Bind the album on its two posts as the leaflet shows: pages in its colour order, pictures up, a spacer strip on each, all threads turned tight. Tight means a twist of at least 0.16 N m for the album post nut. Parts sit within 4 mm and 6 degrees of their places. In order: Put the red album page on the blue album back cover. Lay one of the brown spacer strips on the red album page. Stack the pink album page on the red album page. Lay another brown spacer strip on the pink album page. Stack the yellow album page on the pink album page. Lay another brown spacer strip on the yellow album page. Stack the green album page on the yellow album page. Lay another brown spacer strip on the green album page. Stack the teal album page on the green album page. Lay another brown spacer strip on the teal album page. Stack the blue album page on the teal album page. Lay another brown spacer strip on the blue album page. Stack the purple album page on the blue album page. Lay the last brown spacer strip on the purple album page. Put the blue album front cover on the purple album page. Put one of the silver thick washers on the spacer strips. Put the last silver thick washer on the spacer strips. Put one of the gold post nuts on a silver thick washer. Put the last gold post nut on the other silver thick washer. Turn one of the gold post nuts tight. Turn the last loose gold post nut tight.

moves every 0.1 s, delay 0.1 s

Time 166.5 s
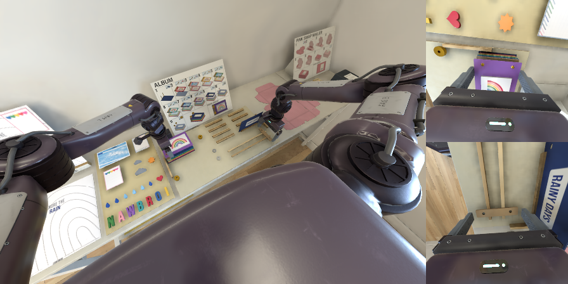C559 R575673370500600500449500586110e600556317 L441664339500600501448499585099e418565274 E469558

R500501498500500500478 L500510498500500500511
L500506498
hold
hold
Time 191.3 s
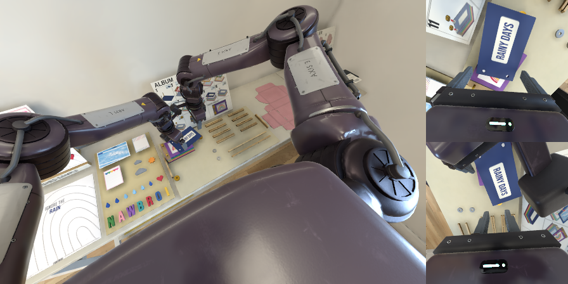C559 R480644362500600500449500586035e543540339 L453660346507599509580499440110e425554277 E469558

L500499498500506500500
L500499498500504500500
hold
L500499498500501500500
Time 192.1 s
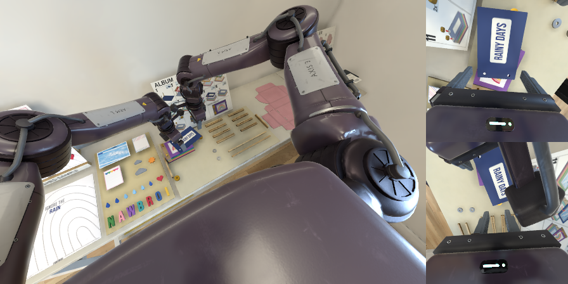C559 R480644362500600500449500586035e543540339 L454660347508599508572500430110e426553278 E469558

hold
R508499499
R518501498
R528507483
R533513466 L501500498
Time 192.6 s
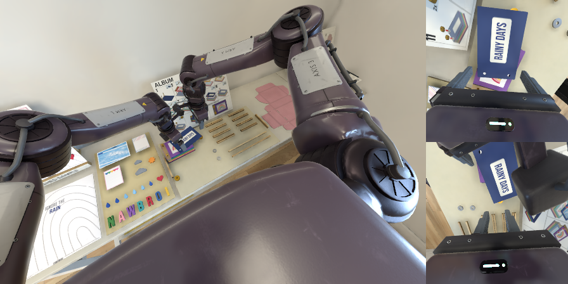C559 R485645361500600500449500586035e551540339 L454660347509599508572500430110e426553278 E469558

R535516455e531506497 L501504498e503511500
R534518452e531512496 L500509498e504515500
R529516455e530519495 L499511497e505514500
R525515460e527523494 L499510498e504514499
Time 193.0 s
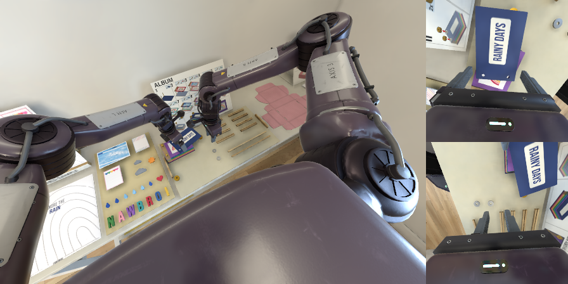C558 R500652342499600500449499586035e565546338 L454663347508599508572500430110e426557278 E469558

R518510472e518517495 L500507499e505510499
R511505484 L499503499501500500500
R505502492
L499499498500500500478
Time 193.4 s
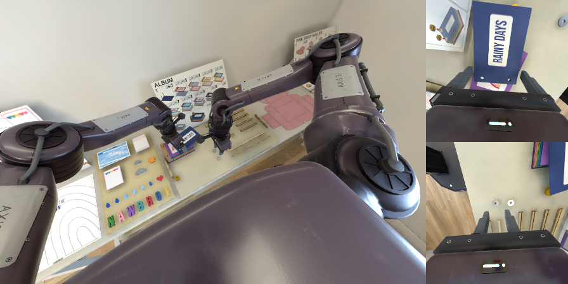C558 R507656332499600500449499586035e571550336 L453666347509599509572500430110e426560278 E469558

hold
R500499499
hold
hold
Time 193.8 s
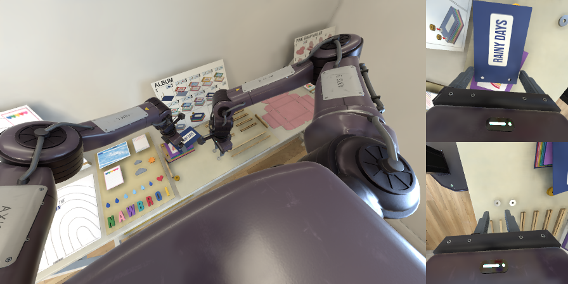C558 R507657332500600500449500586035e572550336 L454666347509599508572500430099e426560278 E469558

hold
L499498498
L499490499
L499481499500501500500
L495480495500506500500
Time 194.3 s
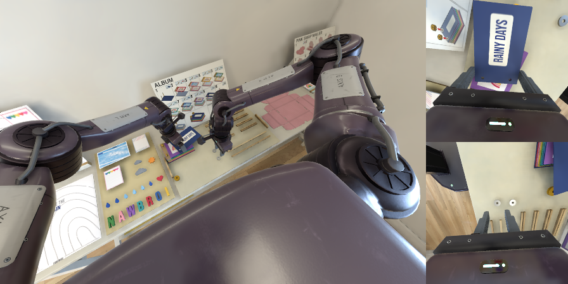C558 R507657332500600500449500586035e572550336 L454663347509599509572500430099e425557278 E469558

L491483492500511500500
L488491491500513500500
L489497491500512500500
L491500493500509500500
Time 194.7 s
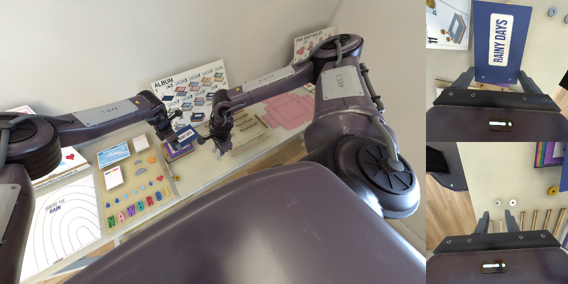C558 R507656332500600500449500586035e572550336 L450658345509599507561500421099e421552276 E469558

L495500495500506499500
L497499496500504500500
L497499497500502500500
L498499498500501500500
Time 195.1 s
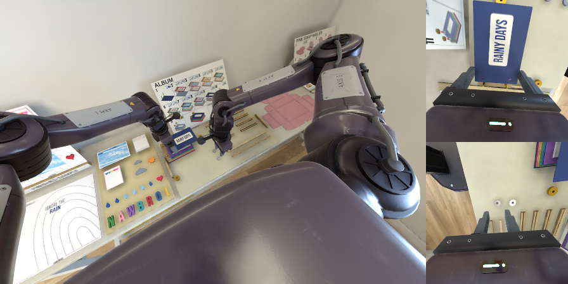C558 R508657332500600500449500586035e572550336 L448658343510599506552500415099e419551275 E469558

hold
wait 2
L500499498
R501499498
L500499498
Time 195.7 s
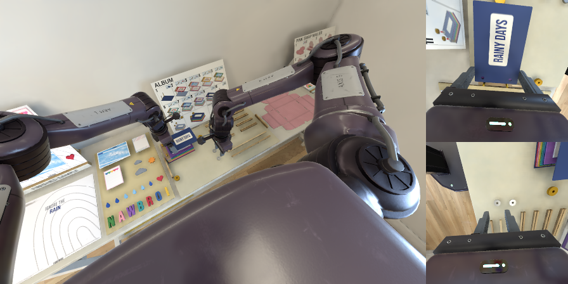C558 R508657332500600500449500586035e572550336 L447658343510599506552500414099e419551275 E469558

hold
hold
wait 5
L494500495
L488501492501501500500
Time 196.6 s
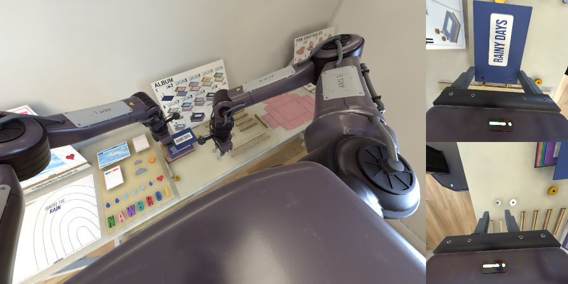C558 R508656332500600500449500586035e572550336 L446658342510599506552500414099e418551275 E469558

L487501491
L488501491501500499500
L492501493
L496500496
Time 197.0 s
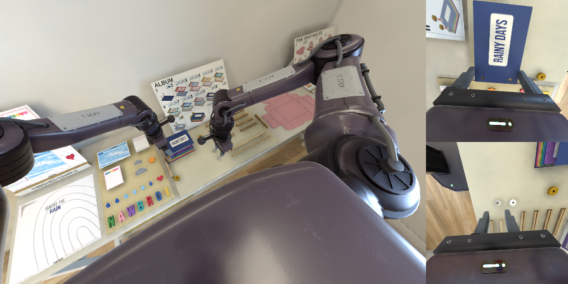C558 R508656332500600500449500586035e572550336 L442659339511599507551501414099e413550272 E469558

L498500498
L498500498
L499502498
L499503498
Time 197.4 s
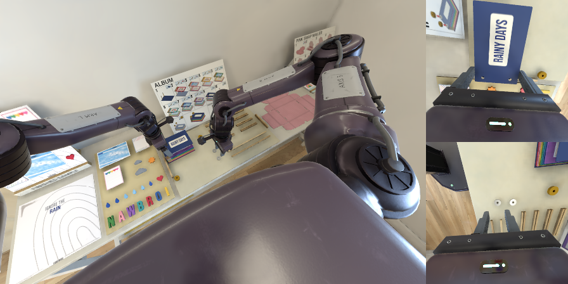C558 R508656332500600500449500586035e572550336 L441660339511599507551500414099e413551272 E469558

L500502498
hold
hold
L500500499
L499501499
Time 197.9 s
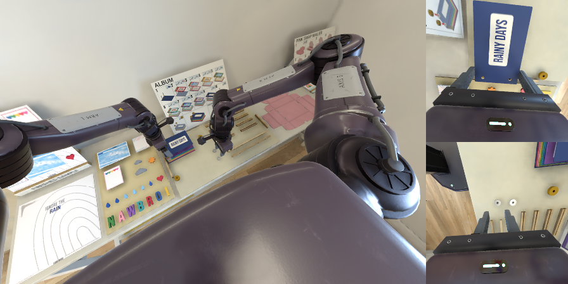C558 R508656332500600500449500586035e572550336 L441660339511599507551501414099e413551272 E469558

L499503498
L500505498
L500509499
L500512499500500500511
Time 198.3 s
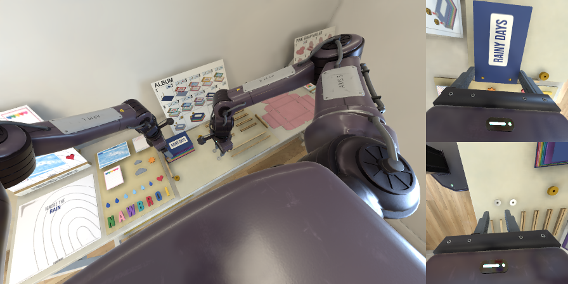C558 R508656332500600500449500586035e572550336 L441662339511599507551500414099e413552272 E469558

L500508498
L500502498
hold
hold
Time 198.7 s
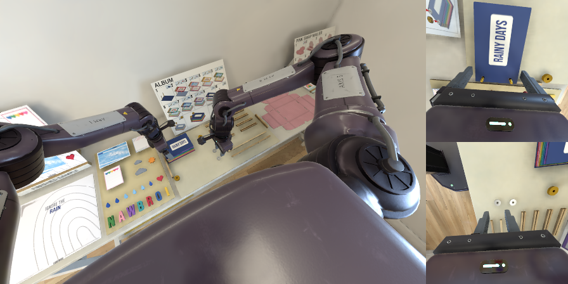C558 R508656332500600500449500586035e572550336 L441666339511599507551500414110e414555273 E469558

hold
L500489498
L499479497500498500500
L498473492499488500500
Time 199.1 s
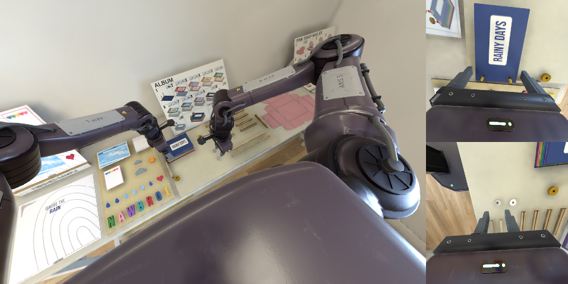C558 R508657332500600500449500586035e572550336 L441661339511599507552500415110e413552272 E469558

L498473485497475499500
L496480478496461499500
L495489472495451499460
L495493469494446498460
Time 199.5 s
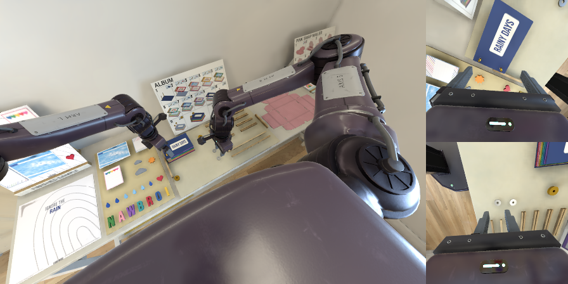C558 R508656332500600500449500586035e572550336 L440653332509599507584497446110e406549268 E469558

L495494469494445498460
Re498499501 L495494470494445499500e483508485
L496493469495445500460e485507485
L495492470495445500460e485507483
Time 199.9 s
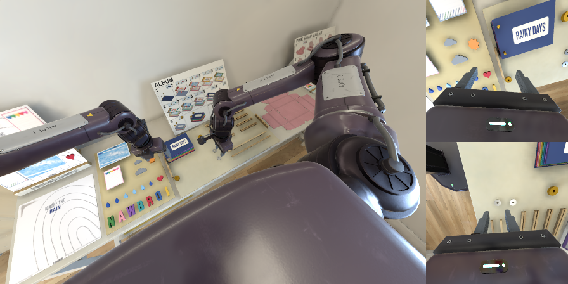C558 R508656332500600500449500586035e572550336 L438650317505600505593493537072e395553258 E469558

L495493469496445499462
L495494469496445500500e488504485
L495494469496445500500e490492488
Re498502501 L495493470497445501500e491486488
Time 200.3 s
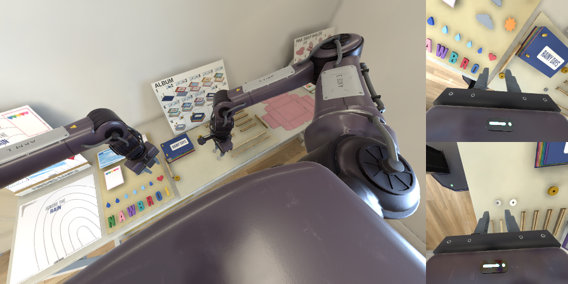C558 R508657332500600500449500586035e572550336 L436647304503600503534497594034e389554250 E469558

L495493471497446501500
L496493474498453501500
Re497501501 L497495477498460501500e497481494
L498496484499472500500e501477499
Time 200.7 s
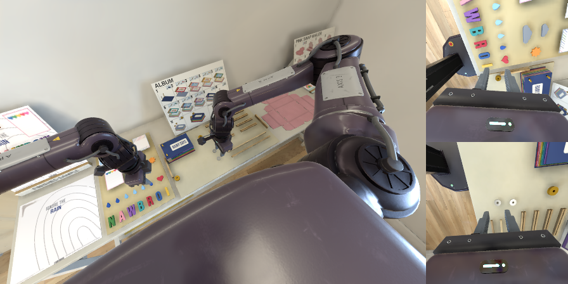C558 R508657332500600500449500586035e572551336 L434645294501600501470499595034e385554245 E469558

L498497491499483500500e499492497
L499499495499492500500e499499499
Le500499501
hold
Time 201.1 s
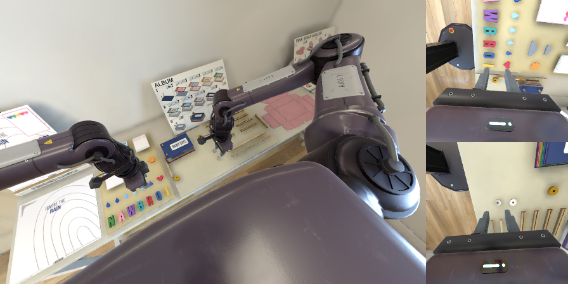C558 R508657332499600500449500586035e572550336 L434645291500600500449500586034e385548244 E469558

hold
hold
L501499498
R500505499
R500515500
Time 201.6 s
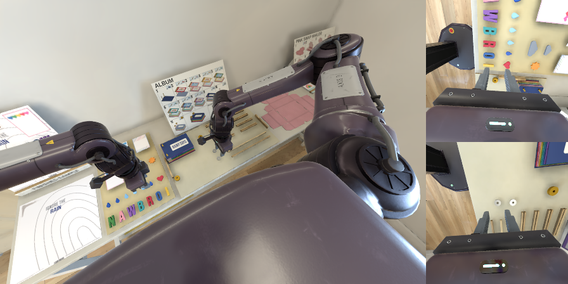C558 R508657332499600500449500586035e572551336 L434645291500600500449500586034e385548244 E469558

R500528500
R499539500
R499538499
R500526499
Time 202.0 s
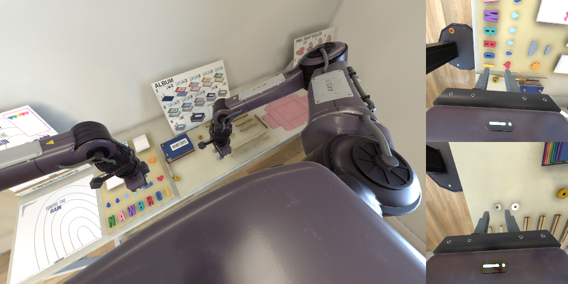C558 R508669333500600500449500586035e568556338 L434645291500600500449500586034e385548244 E469558

R500514499
R500506499
Re500507499
R500500499
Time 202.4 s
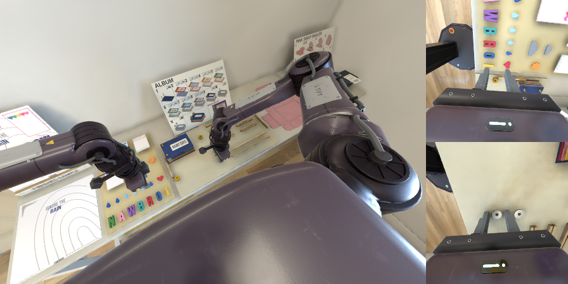C558 R508677333500600500449500586035e566561338 L434645291500600500449500586034e385548244 E469558

R501500499500500500465
hold
hold
hold
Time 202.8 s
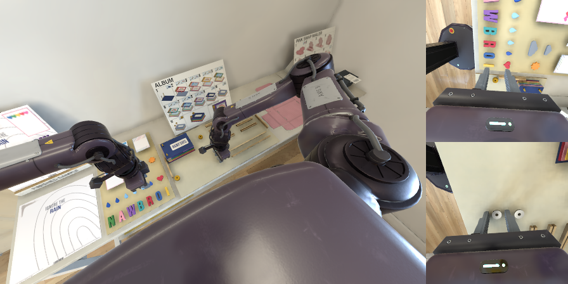C558 R508677333500600500449500586035e566561338 L434644291500600500449500586034e385547244 E469558

hold
hold
R500500499
hold
R500495499
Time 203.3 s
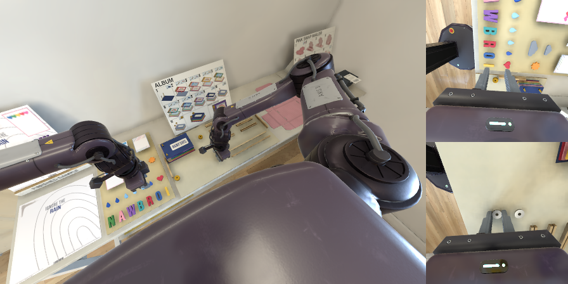C558 R508677333500600500449500586021e566561338 L434644291500600500449500586034e385547244 E469558

R500487499
R499472499
R499456498
R488455498e496479502
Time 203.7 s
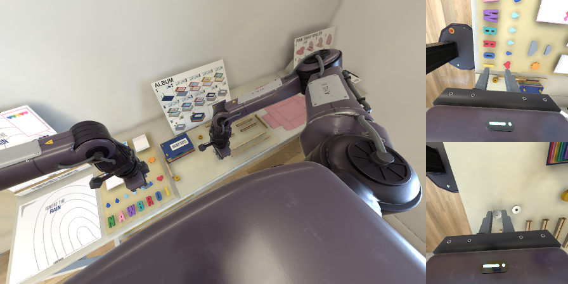C558 R507665332499600500449499586021e571556336 L434644291500600500449500586034e385547244 E469558

R467468497
R449482497
R440493497 L498500500
R438499496
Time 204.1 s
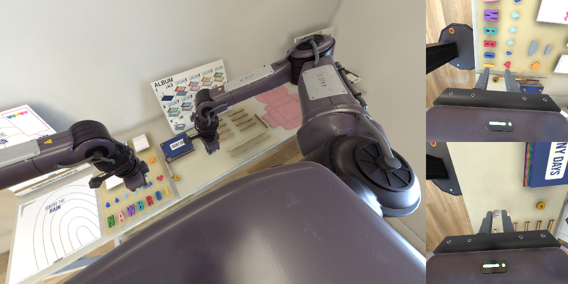C558 R488656332500600500449500586021e553552341 L434644291500600500449500586034e385547244 E469558

R439500495e438505500
R439500495e440504494
R439500496e440506489
R443500496e445506485
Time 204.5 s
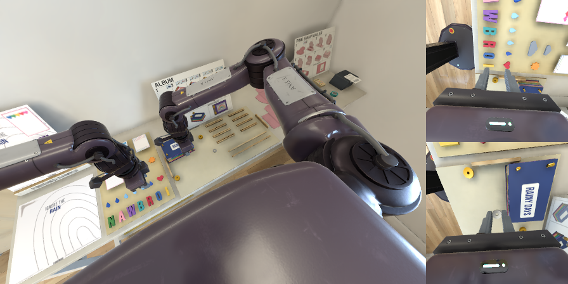C558 R461656330500600500449500586021e527555338 L434644291500600500449500586034e385547244 E469558

R448500497
R459499498
R473499498
R486499498
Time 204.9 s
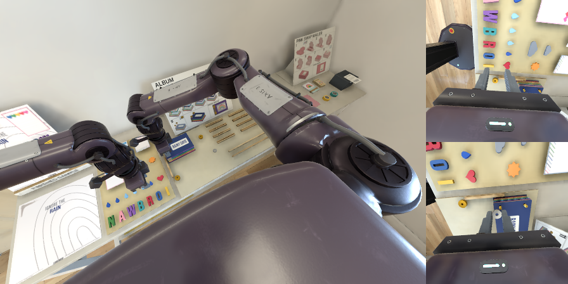C558 R443656329500600500449500586021e511557331 L434644291500600500449500586034e386547244 E469558

R494499499
R498499500
R499500500
hold
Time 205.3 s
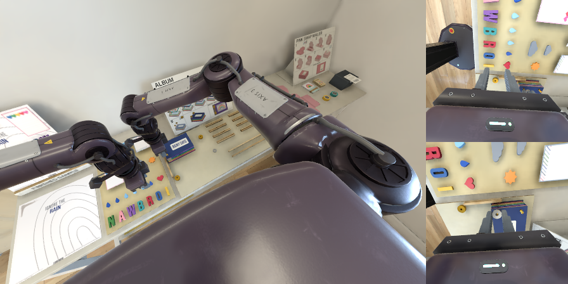C558 R440657329500600500449500586021e508557330 L434644291500600500449500586034e385547244 E469558

hold
hold
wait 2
R503499501
hold
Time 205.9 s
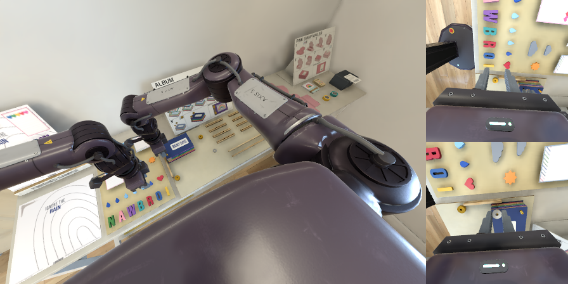C558 R440657329500600500449500586021e508557330 L434644291500600500449500586034e385547244 E469558

hold
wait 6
R504500500
R506502502
R507504503
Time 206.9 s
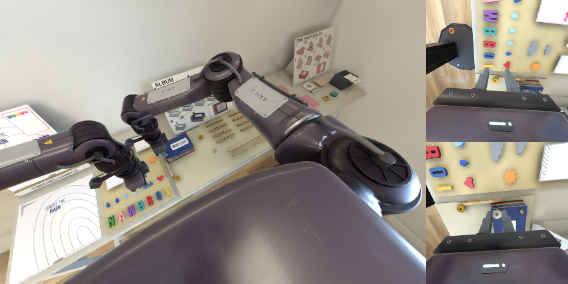C558 R441657329500600500449500586021e509557331 L434644291500600500449500586034e385547244 E469558

R507504503
R505504501
R503503500
hold
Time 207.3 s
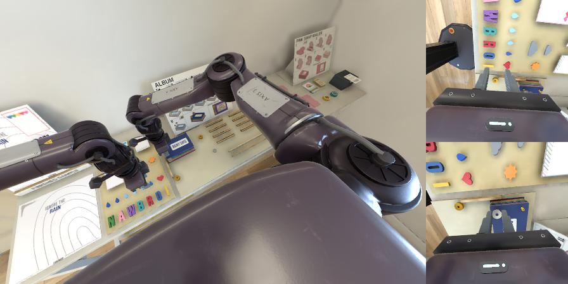C558 R443659330500600500449500586021e510558331 L434644291500600500449500586034e385547244 E469558

R501500499
R501500499
hold
hold
R502501500
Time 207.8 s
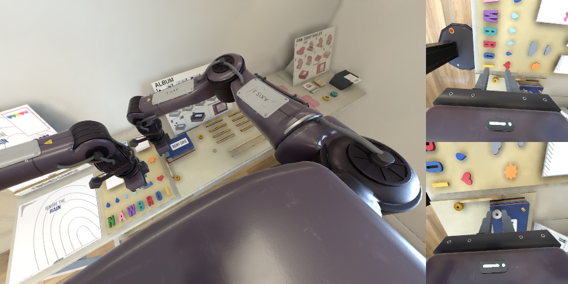C558 R443659330500600500449500586021e510559331 L434644291500600500449500586034e385547244 E469558

R502502500
R502504500
R501505499
R501509499
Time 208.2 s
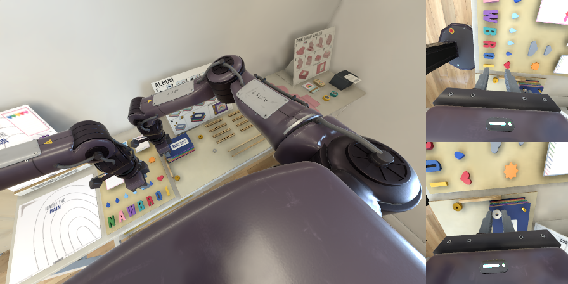C558 R443661331500600500449500586021e510560331 L434644291500600500449500586034e385547244 E469558

R501511499
R501507499
R501502500500500500513
hold
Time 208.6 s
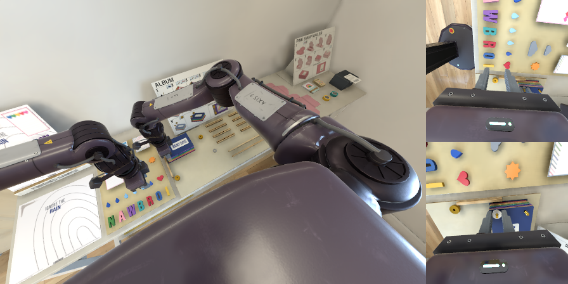C558 R443665330500600500449500586021e510562330 L434644291500600500449500586034e385547244 E469558

hold
hold
hold
hold
